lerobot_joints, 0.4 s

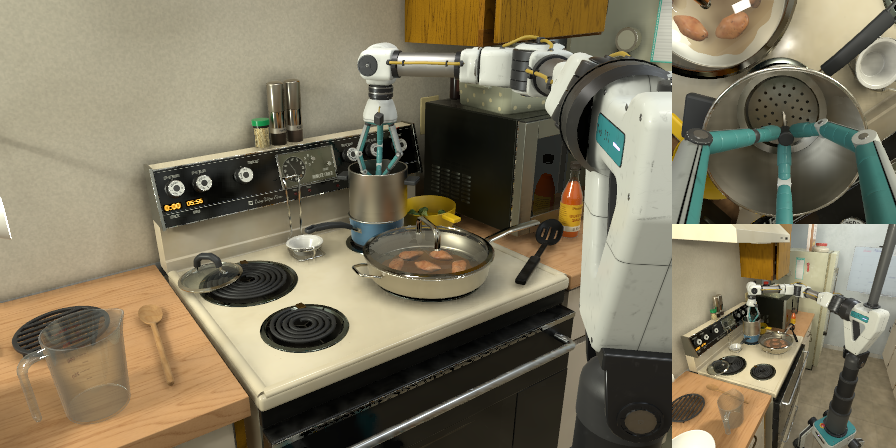R joints 113 87 -112 78 90 -88 14, 417 -755 176, 4 -1 -100, 91 -40 5, 10, tips 0 -10 197, 12 7 198, -9 6 198. Torso joints 482. Base. Camera 201 616 601, 22 -90 -37, -97 -22 -4
{"j1.pos": 112.8, "j2.pos": 87.5, "j3.pos": -111.7, "j4.pos": 77.9, "j5.pos": 90.1, "j6.pos": -88.3, "j7.pos": 14.0, "grip.pos": 6, "thumb_x.pos": 0.0, "thumb_y.pos": -10.2, "thumb_z.pos": 197.3, "index_x.pos": 11.6, "index_y.pos": 6.7, "index_z.pos": 198.1, "middle_x.pos": -9.4, "middle_y.pos": 5.8, "middle_z.pos": 197.9, "t1.pos": 482.1, "forward.pos": 0.0, "left.pos": 0.0, "turn_left.pos": 0.0}

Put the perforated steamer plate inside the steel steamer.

{"j1.pos": 112.8, "j2.pos": 87.5, "j3.pos": -111.8, "j4.pos": 77.9, "j5.pos": 90.1, "j6.pos": -88.2, "j7.pos": 14.0, "grip.pos": 6, "thumb_x.pos": 0.0, "thumb_y.pos": -11.3, "thumb_z.pos": 197.3, "index_x.pos": 12.9, "index_y.pos": 7.4, "index_z.pos": 198.3, "middle_x.pos": -10.7, "middle_y.pos": 6.2, "middle_z.pos": 198.1, "t1.pos": 482.1, "forward.pos": 0.0, "left.pos": 0.1, "turn_left.pos": 0.0}
